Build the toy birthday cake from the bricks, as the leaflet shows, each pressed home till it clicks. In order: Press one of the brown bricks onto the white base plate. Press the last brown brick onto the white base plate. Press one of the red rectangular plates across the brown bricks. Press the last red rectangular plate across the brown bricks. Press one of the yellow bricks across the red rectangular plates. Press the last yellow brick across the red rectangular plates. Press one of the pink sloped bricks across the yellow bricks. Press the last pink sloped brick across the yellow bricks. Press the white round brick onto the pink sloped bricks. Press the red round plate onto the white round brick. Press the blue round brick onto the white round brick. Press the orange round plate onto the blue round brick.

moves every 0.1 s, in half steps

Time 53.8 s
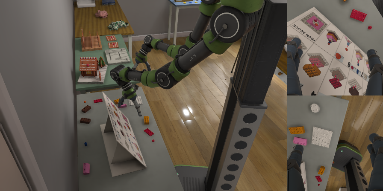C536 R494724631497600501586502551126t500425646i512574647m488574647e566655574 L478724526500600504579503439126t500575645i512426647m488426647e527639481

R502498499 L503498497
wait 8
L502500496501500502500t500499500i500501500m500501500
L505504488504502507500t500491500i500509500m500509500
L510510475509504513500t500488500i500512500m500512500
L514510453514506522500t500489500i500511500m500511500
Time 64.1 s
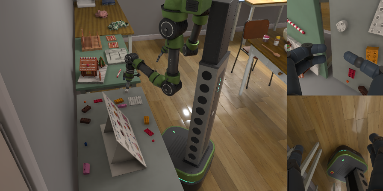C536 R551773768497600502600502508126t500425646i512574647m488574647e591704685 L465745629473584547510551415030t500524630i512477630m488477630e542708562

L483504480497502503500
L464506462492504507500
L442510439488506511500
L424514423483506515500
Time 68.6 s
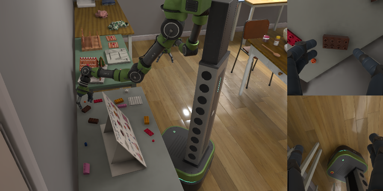C536 R551773768497600502600502508126t500425646i512574647m488574647e591704685 L396760584500600500447500415072t500545645i512456646m488456646e489693578

L500500497
hold
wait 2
L503516497
L502532499
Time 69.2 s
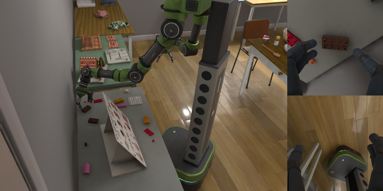C536 R551773768497600502600502508126t500425646i512574647m488574647e591704685 L397762584500600500447500415072t500545645i512456646m488456646e489693578

L502542499
L502538499
L502530499
L502522499
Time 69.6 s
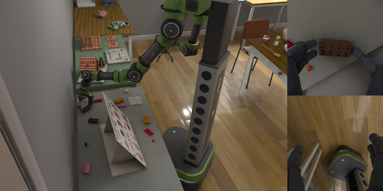C536 R551773768497600502600502508126t500425646i512574647m488574647e591704685 L396768584500600500447500415072t500545645i512456646m488456646e488692578

hold
hold
hold
Lt500496495i500505494m500505494
Lt500495493i500505493m500505493
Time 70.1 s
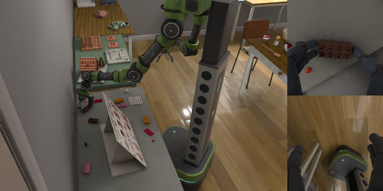C536 R551773768497600502600502508126t500425646i512574647m488574647e591704685 L396769584500600500447500415069t500544644i512458645m488458645e487692578

Lt500495493i500505493m500505493
Lt500495493i500504493m500504493
Lt500499500i500501499m500501499
Lt500488499i500508500m500508500
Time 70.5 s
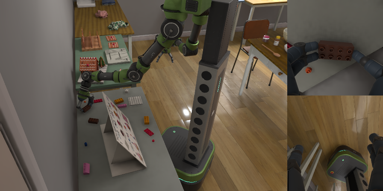C536 R551773768497600502600502508126t500425646i512574647m488574647e591704685 L396769584500600500447500415061t500540636i512462637m488462637e487692578

Lt500477496i500516500m500516500
Lt500469490i500523496m500523496
L502496499t500471490
L502484499t500472489i500524493m500524493
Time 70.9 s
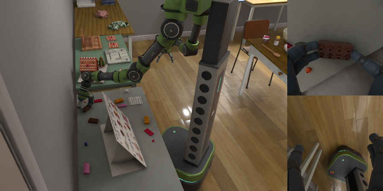C536 R551773768497600502600502508126t500425646i512574647m488574647e591704685 L396769584500600500447500415057t500537638i512462639m488462639e487692578

L506470500500502503500
L527456506501508507500
L556450512502514511500
L585452518505522517500
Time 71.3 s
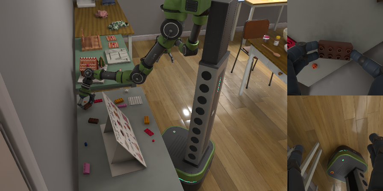C536 R551773768498600502600502508126t500425646i512574647m488574647e591704685 L400763585497600501443499418057t500536637i512462639m488462639e495697577

L608460523504526523500
L620470525503530524500
L626476528503532524500
L626482528500532521500
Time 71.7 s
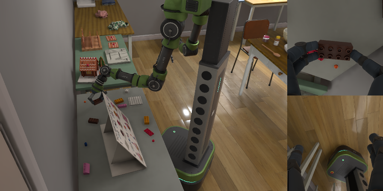C536 R551773768497600502600502508126t500425646i512574647m488574647e591704685 L419757590483598504431491428057t500536637i512462639m488462639e522707571

L626488528499534517500
L623494528496534511500
L623500528497534505500
L621502529495534497500
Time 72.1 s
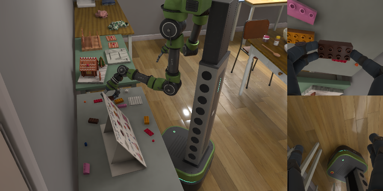C536 R551773768497600502600502508126t500425646i512574647m488574647e591704685 L441755595476597507419484444057t500536637i512462639m488462639e545708562

L621506529492534491500
L619508529490534485500
L619512529489532481500
L619516529489532478500
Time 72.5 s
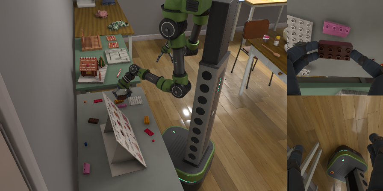C536 R551773768497600502600502508126t500425646i512574647m488574647e591704685 L459756600482598505409486460057t500536637i512462639m488462639e556705552

L616520529490532477500
L603526524492528478500
L585534518494522481500
L553536512497514487500
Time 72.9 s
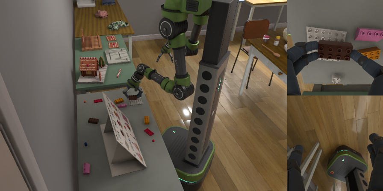C536 R551773768497600502600502508126t500425646i512574647m488574647e591704685 L481761605497600500402497479057t500536637i512462639m488462639e558704544

L527534506
L508522501
hold
L502504499
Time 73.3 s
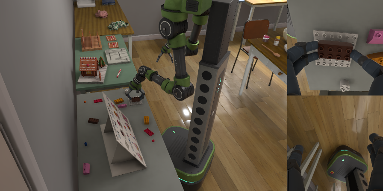C536 R551773768497600502600502508126t500425646i512574647m488574647e591704685 L484765606500600500402500482057t500536637i512462639m488462639e557703543

hold
hold
hold
hold
L499504498500500497500
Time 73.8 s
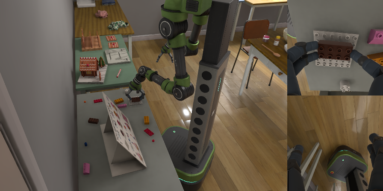C536 R551773768497600502600502508126t500425646i512574647m488574647e591704685 L484766606500600500402500482057t500536637i512462639m488462639e557703543

L497508500502500496500
L497510500502500496500
L500508500
L503506500
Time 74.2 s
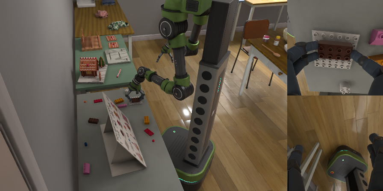C536 R551773768497600502600502508126t500425646i512574647m488574647e591704685 L484767606502600501402502482057t500536637i512462639m488462639e557704545

hold
L500502500
L497500497
L499502496
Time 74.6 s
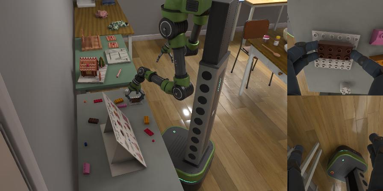C536 R551773768497600502600502508126t500425646i512574647m488574647e591704685 L483768606502600501402502482057t500536637i512462639m488462639e557704545

L500504494
L503512497
L503522497t500474490i500524492m500524492
L503530497
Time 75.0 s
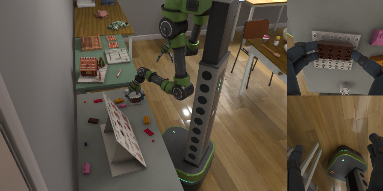C536 R551773768497600502600503508126t500425646i512574647m488574647e591704685 L483768606502600501402502482057t500537636i512463638m488463638e557704545

L503536497t500472490i500523494m500523494
L502534496
L502528496
L502512496
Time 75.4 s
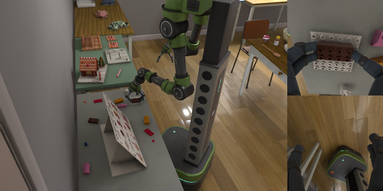C536 R552773768497600502600503508126t500425646i512574647m488574647e591704685 L483770606501600501402502482057t500536636i512463637m488463637e557704545

L502496496
L502492496
hold
hold
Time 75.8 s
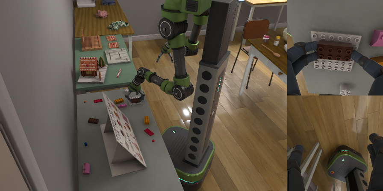C536 R551773768498600502600502508126t500425646i512574647m488574647e591704685 L483769606502600501402502482057t500536636i512462638m488462638e557704545

hold
L502498499
hold
L500500500t500479494i500518496m500518496
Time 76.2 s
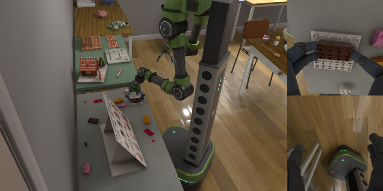C536 R551773768497600502600502508126t500425646i512574647m488574647e591704685 L484769606502600501402502482057t500536636i512462638m488462638e557704545

L500502500t500493498i500506499m500506499
L502504499t500501501i500499501m500499501
Lt500502503i500498503m500498503
Lt500503506i500497506m500497506
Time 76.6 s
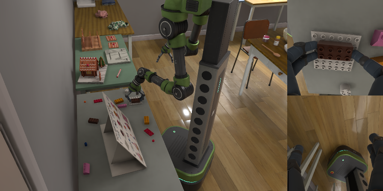C536 R551773768497600502600502508126t500425646i512574647m488574647e591704685 L484769606502600501402502482062t500539638i512460640m488460640e557704545

Lt500503507i500499506m500496507
Lt500505507i500497505
Lt500506505
Lt500508504m500497502
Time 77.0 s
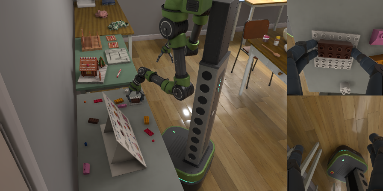C536 R551773768497600502600503508126t500425646i512574647m488574647e591704685 L484768606501600501402501482065t500539644i512457646m488457646e557704545

Lt500509503m500498501
Lt500510502m500499500
Lt500503500i500501500
Lt500500499m500501500
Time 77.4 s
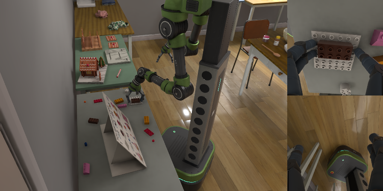C536 R551773768497600502600502508126t500425646i512574647m488574647e591704685 L484768606502600501402502482076t500548647i512455646m488455646e557704545

Lm500501500
Lt500498498i500502500
Lm500501500
Lt500497499m500502500
Rt500504500i500496500m500496500 L500502497i500503500m500503500
Rt500512500i500488500m500488500 L500484497t500493500i500506500m500506500
R499498496 L499464498t500491500i500507500m500507500
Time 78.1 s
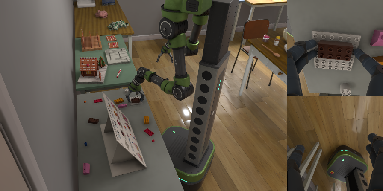C536 R551773768497600502600502508126t500427646i512571647m488571647e591704685 L484769606503600501402503482073t500546645i512456646m488456646e557704545

R489490481504498505500t500511499i500490499m500490499 L493446501502498506500t500494500i500504500m500504500
R477484464509496508500t500511499i500490499m500490499 L484434503508496509500t500503500i500497500m500497500
R466478450513494512500t500511500i500489500m500489500 L466416506515492517500
R461474444513494512500t500512500i500488500m500488500 L447400509521488524500m500496500
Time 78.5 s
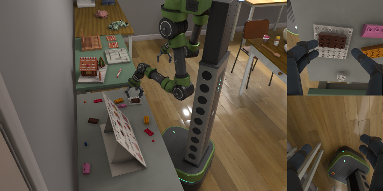C536 R548771763494600506599506510093t500444645i512555646m488555646e592706679 L481757607497600505402498480067t500543645i512459646m488459646e558704544

R460474442513494512500t500513498i500487498m500487498 L432392514525484529500
R458474443513492512500t500512494i500488494m500488494 L427390516529482530500
R459474441513492512500t500513488i500487488m500487488 L424390516529482530500
R455470436515490514500t500512486i500488486m500488486 L424392516529480527500
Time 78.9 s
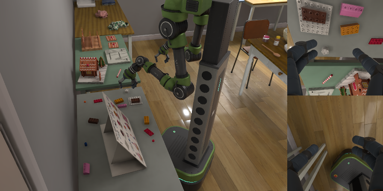C536 R540767754486598514598512515061t500460640i512538641m488538641e594708667 L468738610479596520406486469070t500544645i512457646m488457646e558704547

R450468427515488514500t500511490i500489490m500489490 L422392518527480524500
R444464421513486515500t500510495i500490495m500490495 L422392518526478520500
R440464417511486512500t500500499i500501500m500501500 L419392517523478517500
R440462417509484511500t500511495i500492497m500492497 L419392517523476514500
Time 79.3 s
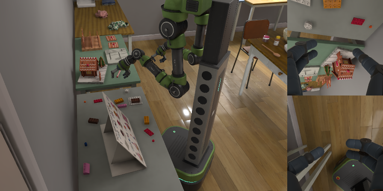C536 R530760741477595521596518523038t500472630i512527631m488527631e599708656 L453719614464588531413480455070t500544645i512457646m488457646e551707556

R444464421508484509500t500504498i500497499m500497499 L419394517523476514500
R447466424507484508500t500512495i500490497m500490497 L421394516523474511500
R447466427504484505500t500499502i500499501m500499501 L421394516522474510500
R448468426503482503500t500505499i500496499m500496499 L419392517522474507500
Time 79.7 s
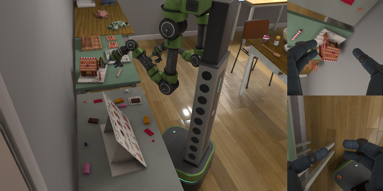C536 R520754727472593522592520533024t500480627i512521629m488521629e603708651 L439700617453581536423482439070t500544645i512457646m488457646e536708567

R447466427501482502500t500496503i500502501m500502501 L419392517522474507500
R448466429500482500500 L421394516521474506500
R449468433499484498500 L427400516520476504500
R454470439496484498500 L434408515517478501500
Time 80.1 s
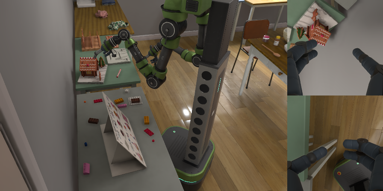C536 R510749715470593520588520543028t500477629i512522630m488522630e605708652 L424682621445574538434488426070t500544645i512457646m488457646e517705580

R462474448496488498500 L445422511514482501500
R473480460496490498500 L458438507510484502500
R483488475 L476464505507490502500
L491482502
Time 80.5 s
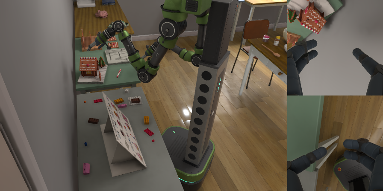C536 R505745707470594516586519548029t500476630i512523630m488523630e604708654 L416670622441571538441493419070t500544645i512457646m488457646e505699587

hold
hold
L502498499
hold
B500501506
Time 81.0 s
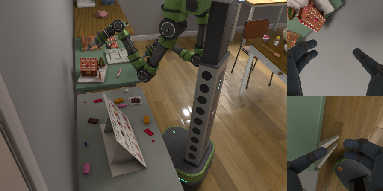C536 R504745707470594516585519548029t500476630i512523630m488523630e604708654 L415670623440571538442494419070t500544645i512457646m488457646e504699587

B500504516
B500507528
B500509538
B500511548
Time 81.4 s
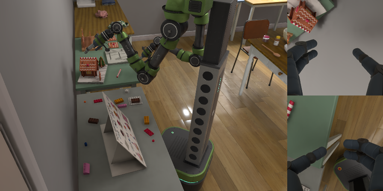C536 R495745698468594513581520555029t500476630i512523630m488523630e599708653 L413670608437571533448494415070t500544645i512457646m488457646e504699579

B500514556
B500516564
B500517570
B499517574
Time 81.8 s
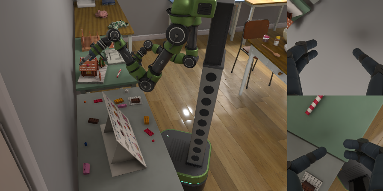C536 R475745673467594507569519569029t500476630i512523630m488523630e585708649 L412670569432571520466494406070t500544645i512457646m488457646e507699558

B499518576
B499519577
B500518576
B499517573
